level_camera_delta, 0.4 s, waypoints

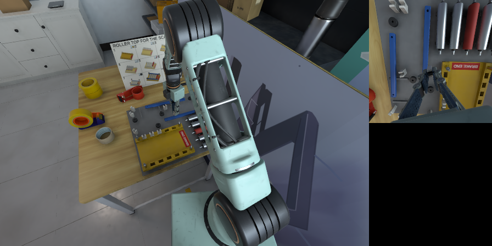R -52 638 558, -1 100 1, 63 1 -78, 14. Camera 734, 0 80 60, 100 0 0

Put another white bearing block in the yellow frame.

R455510420499530500493
